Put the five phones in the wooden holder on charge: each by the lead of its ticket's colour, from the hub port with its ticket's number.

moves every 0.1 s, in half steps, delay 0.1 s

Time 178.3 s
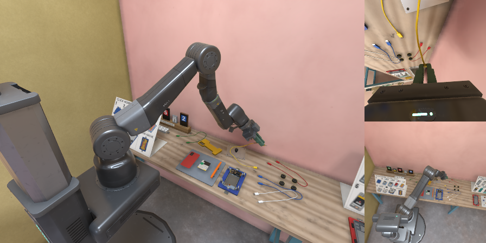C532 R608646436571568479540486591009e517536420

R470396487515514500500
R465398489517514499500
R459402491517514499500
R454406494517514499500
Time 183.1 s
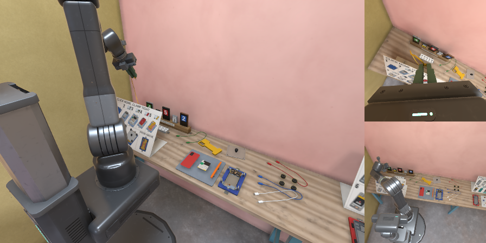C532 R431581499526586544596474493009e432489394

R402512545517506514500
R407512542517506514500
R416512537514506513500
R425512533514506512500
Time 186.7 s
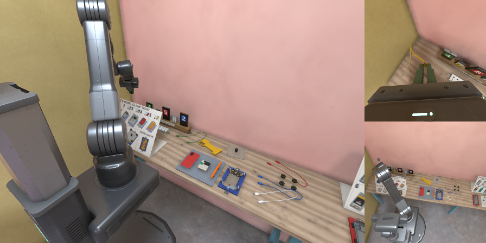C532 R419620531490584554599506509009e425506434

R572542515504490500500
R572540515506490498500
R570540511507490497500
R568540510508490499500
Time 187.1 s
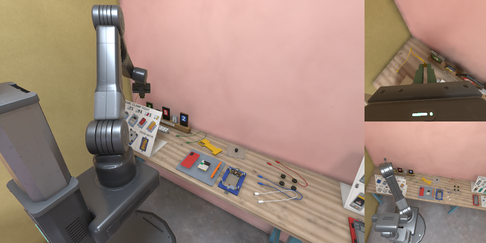C532 R435630535486582556598505518009e433511443

R564540507508490499500
R563538503507492497500
R555536500507492497500
R545534498506492498500
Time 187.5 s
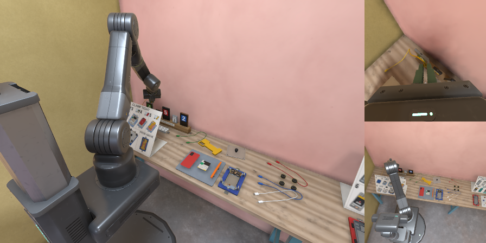C532 R450639538483579559597503524009e444517449

R533528496506494498500
R524522496504496500500
R514514496503496501500
R507508497502498499500
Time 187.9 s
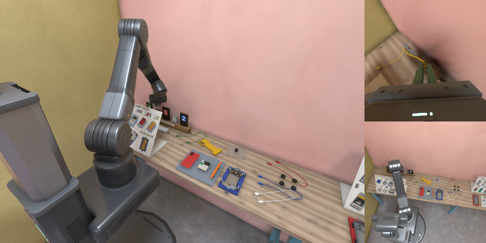C532 R458647538481576562596501529009e453522453

R503502497
hold
hold
hold
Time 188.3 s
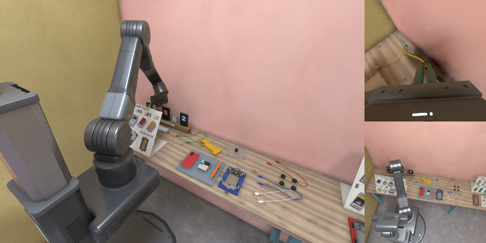C532 R458647538481576562596500529009e453523454

hold
hold
hold
R501496497
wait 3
R499500498
R499502498
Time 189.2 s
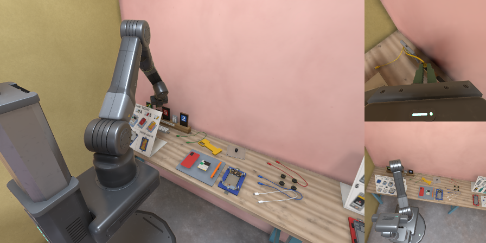C532 R459647537481576562596500529009e453522453

R498506501
R498508501500498500500
R500512500
R500514500
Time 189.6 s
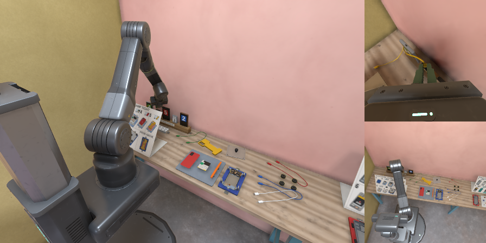C532 R458649538480576562595500530009e453523454

R500516500498500501500
R499516498497500499500
R499514498
R499512498
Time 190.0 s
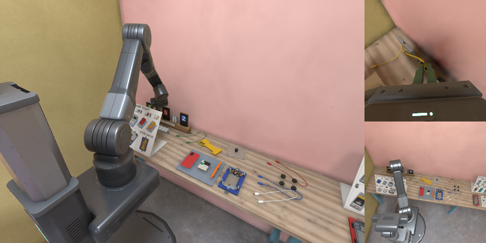C532 R458652538481577561595500530009e453526456

hold
R499510498
hold
hold
R499512498497500499500
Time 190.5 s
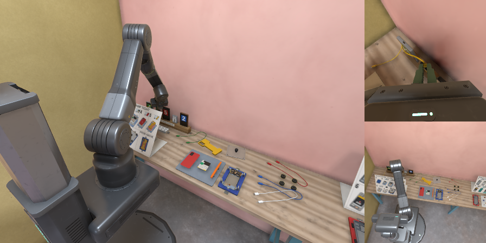C532 R458652538481577561595500530009e454526456

R499516498
R499520498496500500500
R499526498495500498500
R497532499492500497500
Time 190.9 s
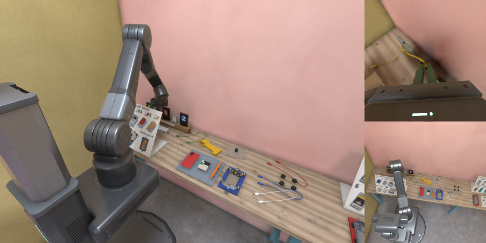C532 R458652538480577561595500530009e454526457

R497538499
R497540499
R497542499
R497542499490500498500
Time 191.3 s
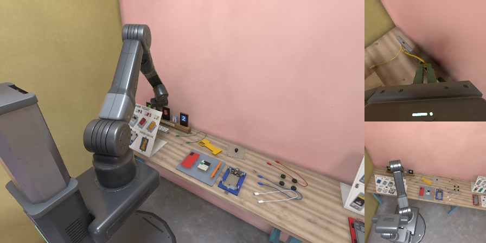C532 R458652538481577561595500530009e453527457

hold
hold
hold
R499530498496500500500
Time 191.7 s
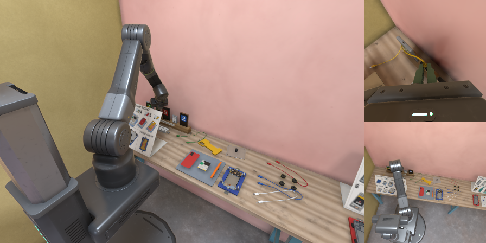C532 R458652538481577560595500530009e453527457

R499518498498500501500
R499506498500500500500
R498496496502500499500
R499494498
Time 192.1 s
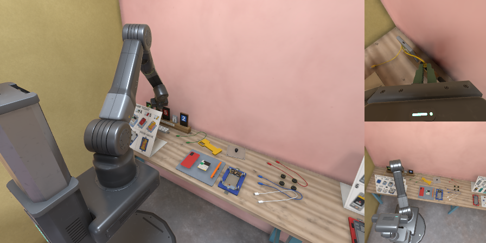C532 R458652538481577561595500530009e453526456

R499492498501500502500
hold
R501496497
hold
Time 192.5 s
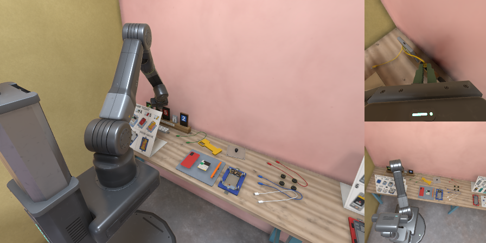C532 R458651538480576561595500530009e454525456

R501500497
R501502497
R501502497500500500510
hold
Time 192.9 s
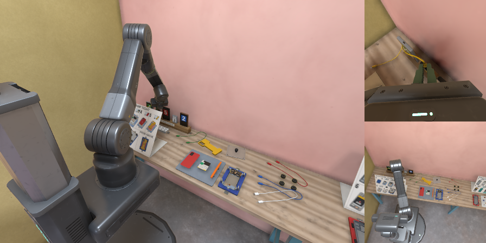C532 R458652538480576561595500530009e454526456

hold
R499500498
R500498496
R503494492
R506486484
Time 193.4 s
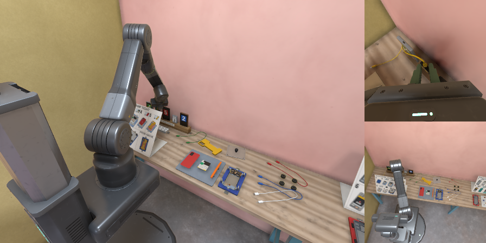C532 R458652538480576561595500530019e454525456

R507476475
R510464467
R510452463
R510444463
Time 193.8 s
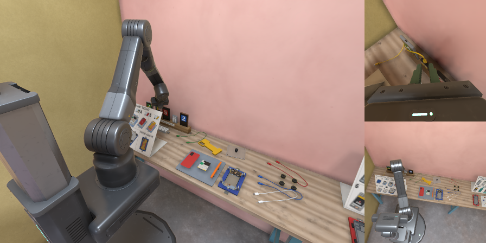C532 R460646532480576562595500530019e455518449

R510440467
R509446474
R505460481
R503476488
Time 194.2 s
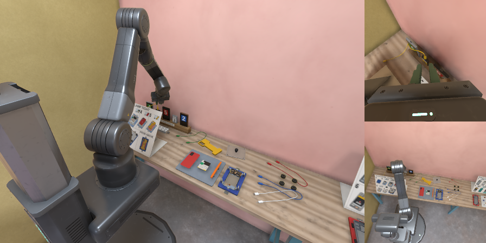C532 R462635526480576562595500530019e454512442

hold
hold
hold
hold
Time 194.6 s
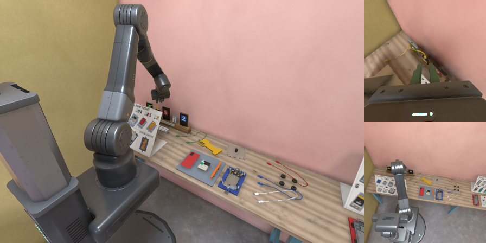C532 R463632525480576561595500530019e453510439

R493502499497502503506
R485506500494504507500
R472510501488506514500
R461516501483510521500
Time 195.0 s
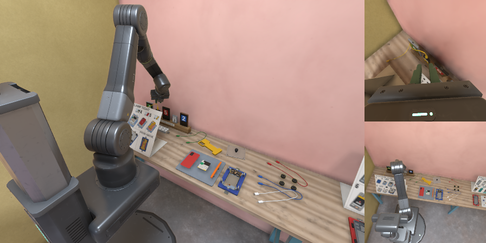C532 R461633525479577560596504529019e453510440

R456520504478512525500
R454520505476512526500
R454520505474512525500
R452520505473512523500
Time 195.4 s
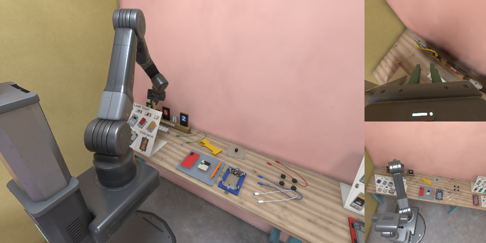C532 R452637526470582549595524518025e450513445

R454518505472512521500
R454518505471514519500
R454520505470514517500
R453520503470514515500
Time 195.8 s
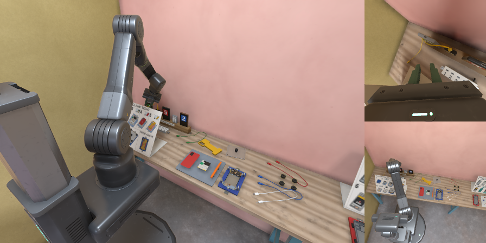C532 R442642528461585535591541502025e447519451

R452518501471516513500
R452518501471516513500
R452520501468516512500
R453520503467516510500
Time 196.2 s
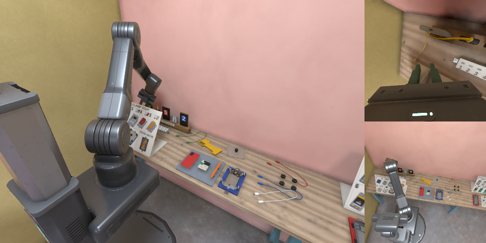C532 R430647529454587517584549478025e441527459

R452518501468516507500
R452518501468516507500
R452518501467516505500
R455518502467516504500
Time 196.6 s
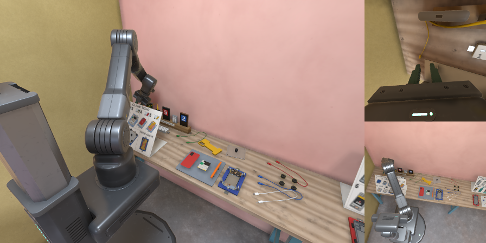C532 R420651530451587503579546459025e437533463

R455518502468516501500
R457518501468516501500
R457518501468516501500
R461520501467518499500
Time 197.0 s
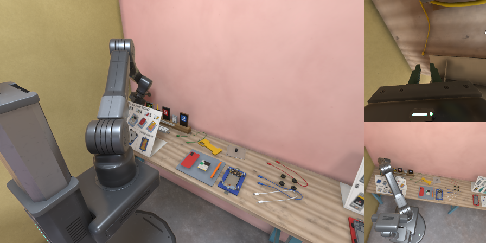C532 R409656531449585485571532437025e431545470

R465524500468518496500
R470526500468516496500
R476526500471516497500
R480526500475516498500
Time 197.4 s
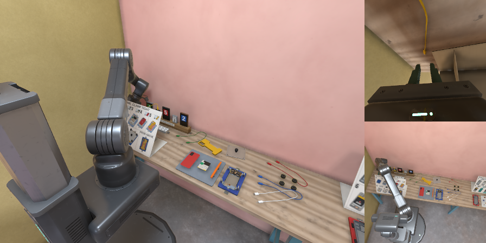C532 R402661531448581472563514424025e427554474

R487520499481512497500
R493512499487506499500
R498504496494504501500
R501500497
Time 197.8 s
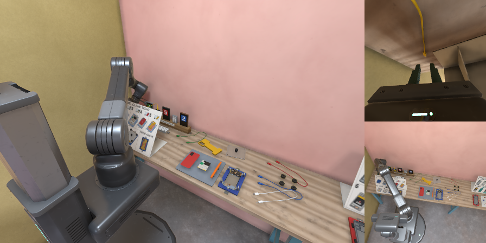C532 R399666531447577464556501417025e426564477

hold
hold
R498506496
R495514493
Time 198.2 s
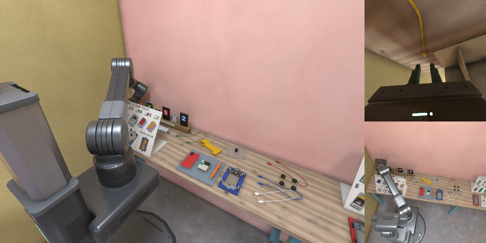C532 R399666531446577465555500417025e426564477

R490524491500502500500
R489532490
R492534491500502500500
R493528494
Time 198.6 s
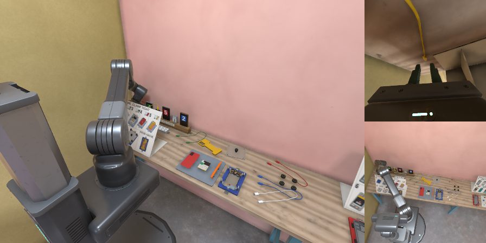C532 R397672530446577465555500416025e425567478

R496520495
R499510498
hold
R501500497
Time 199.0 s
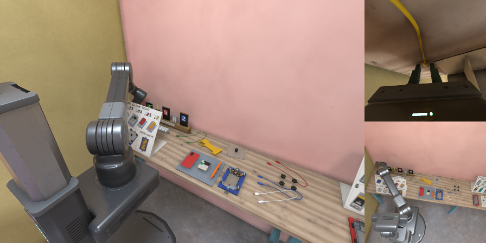C532 R396677529446577465554500416025e424570479

R501498497502500499497
R499498498
R499498498500500500500
hold
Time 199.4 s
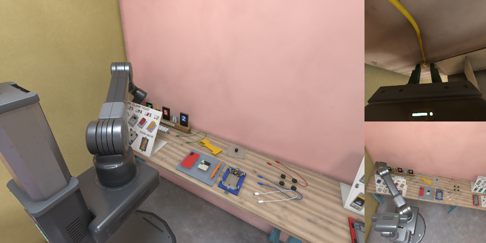C532 R396677529446577466554500416025e424570479

hold
R501496497500500500497
hold
R501498497500500500497
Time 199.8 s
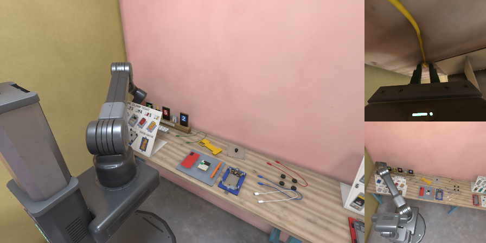C532 R396677529446577465554500416019e424570479

hold
R499498498500500500497
hold
R499498498500500500497
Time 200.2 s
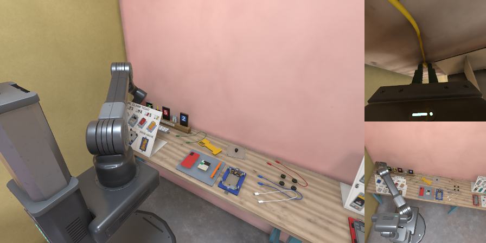C532 R396677529446577465554500416013e424570479

hold
hold
R501498497502500499496
R501500497502500499509
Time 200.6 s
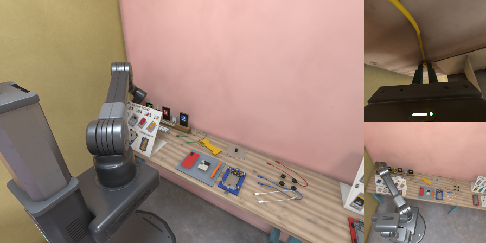C532 R396677529446577465554500416011e424570479

R501504497
R502510499
R501516497
R501520497500502500500
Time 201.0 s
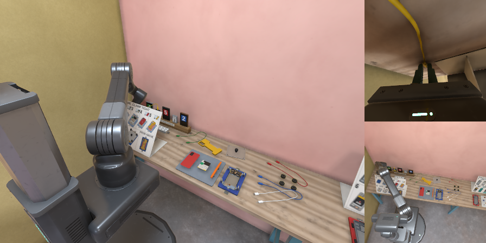C532 R396677529446577465554500416012e424570479

R500520500500502500509
hold
hold
R500500500507498495500
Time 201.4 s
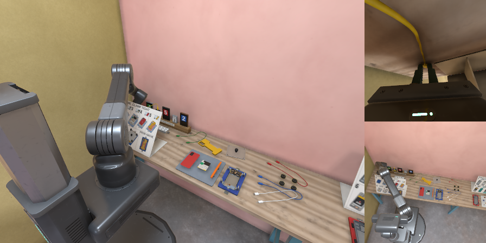C532 R396678529445576465554500416013e425572479

R504482498509496492500
R516452497515490485500
R533430496520486480508
R558436492523484477500
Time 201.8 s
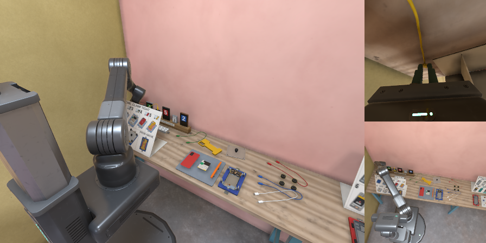C532 R399672529454583469558503419013e423564477

R584454492523484477500
R602470493523484477500
R612482491522484475500
R615488489520484476500
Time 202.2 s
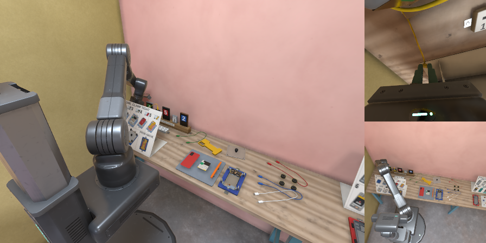C532 R418663528472594480568505427012e426547471

R616490491521484478500
R616494491521486478500
R612500491522484475500
R593516493522484475500
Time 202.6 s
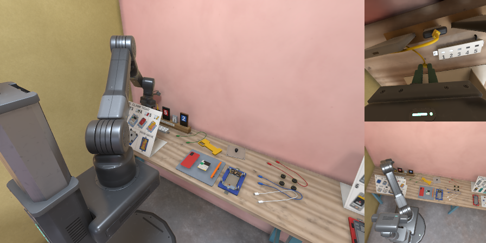C532 R443661526490599493577504436012e434538466

R572532495521484478500
R546536495515486485500
R523530497509492492500
R508516499505496496500
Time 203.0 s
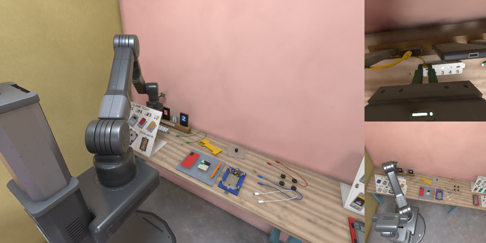C532 R456668526503600506584500446012e438537466

hold
hold
R501504497502502499500
R501508497
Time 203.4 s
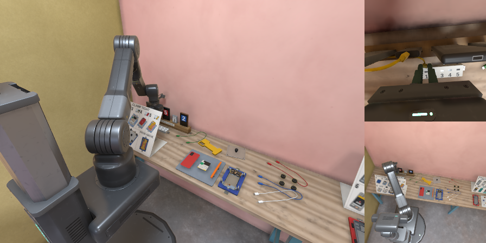C532 R457669526505600507585500447012e438538466

R500514496
R500518496500502500500
R500516496
R498510496
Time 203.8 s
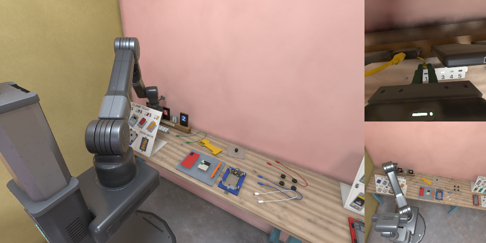C532 R457673525505600508584500446012e438540467

R497504493
R495498489
R493492488
R490492482
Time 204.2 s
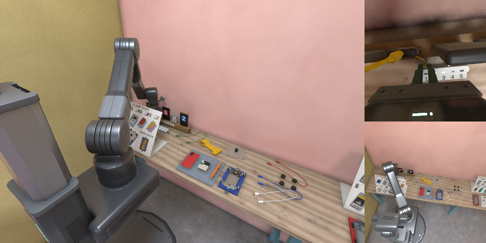C532 R456673524506599509584500445013e438540467

R489494479
R489496481
R492496486
R495498489
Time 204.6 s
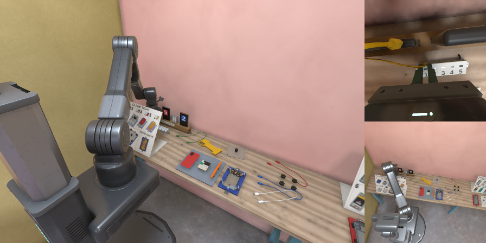C532 R455673522506599509584500446012e437538466

R497498493
hold
hold
R498496496498500501490
hold
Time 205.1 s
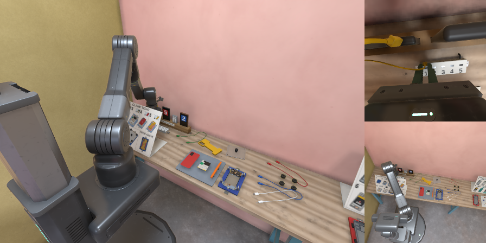C532 R454673521505599508584500446012e436538466

R500492496502500499500
R498486494
R493486488502500499500
R491490484502500499500
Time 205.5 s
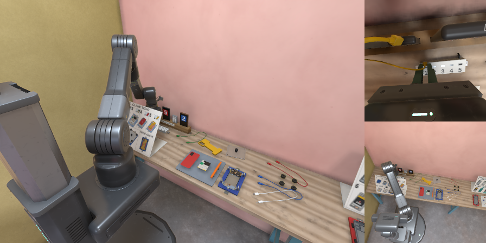C532 R454671521506599509584500445011e436536465

R491494484
R494496487
hold
R498498496
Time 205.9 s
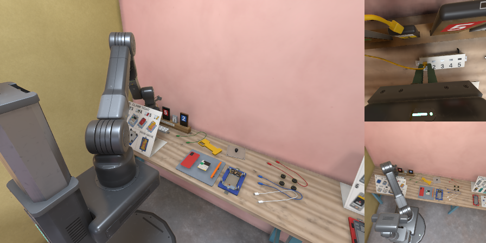C532 R452670518506599510584500445010e435534464

hold
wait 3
R501500497
R501502497500498500500
R501506497
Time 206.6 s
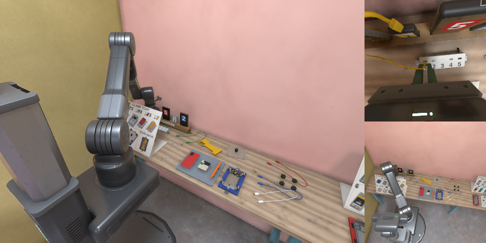C532 R452670518506599510584500446010e435534464

R501510497
R501512497
R502512499
R502512499498500501500
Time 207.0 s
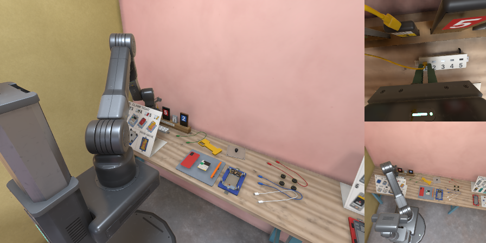C532 R452672518506599510584500446010e435536465

R502510499
hold
hold
R501512497
R501514497
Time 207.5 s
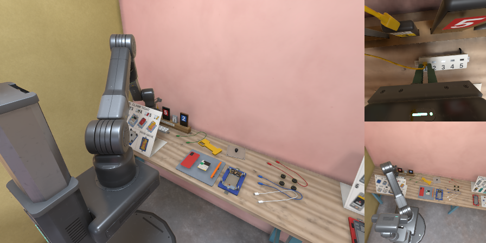C532 R452673518506599509584500446010e435537465

R502520499498500501500
R502526499
R502528499
R502530499
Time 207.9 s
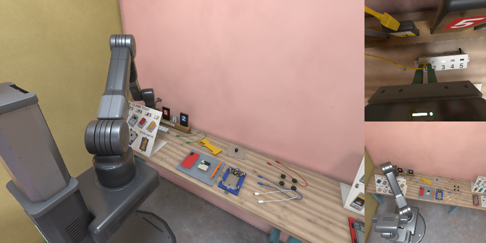C532 R452673518506599509584500446010e435537466

R502532499496500502500
hold
hold
R501522497500500500500
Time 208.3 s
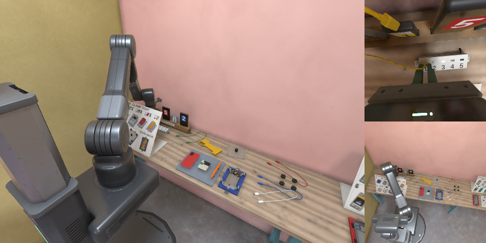C532 R452673518506599509584500446010e435537466

R501514497
R501504497500500500500
R501496497
R501494497
